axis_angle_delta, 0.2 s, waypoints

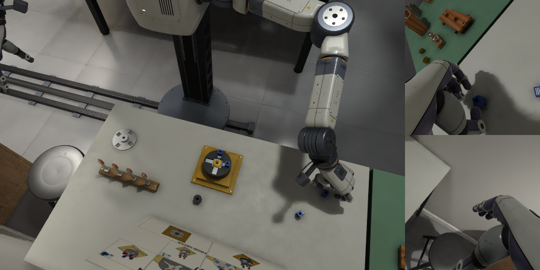R 541 -253 290, 0 0 -100, 100 0 0, 96, tips 15 -12 123, 21 106 124, 4 106 125, -13 107 122, -28 104 102. L 519 677 25, 0 0 -100, -30 -95 0, 19, tips 17 -23 106, 17 -71 108, 7 -43 74, -10 -40 66, -21 -39 60. Camera 850 448 834, -44 -21 -87, -32 94 -7

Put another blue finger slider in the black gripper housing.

right position: 0.0 0.0 0.0
left position: 0.0 -0.1 0.0; rotation: -0.40 -0.44 0.80 0.1; gripper: 1.8; thumb: 0.0 -0.3 0.0; index: 0.0 0.2 0.0; middle: 0.0 0.0 0.0; ring: 0.0 0.0 0.1; little: 0.0 0.0 0.0
